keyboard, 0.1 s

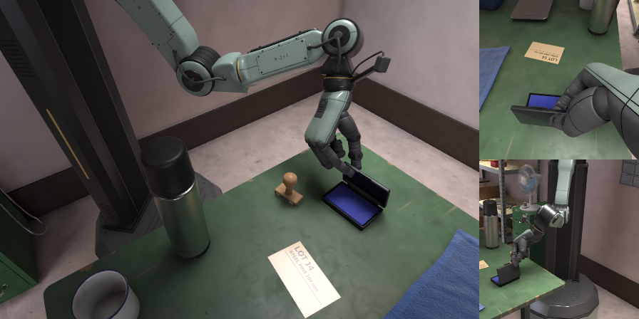R 213 469 453, 51 79 -32, -83 36 -43, 0, tips 20 46 148, 23 64 150, 8 53 85, -13 48 75. Camera 550, -4 69 72, 100 6 0

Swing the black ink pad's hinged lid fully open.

> d4 r1 w4 k2 j3 middle 0 0 -1 ring 0 0 -1
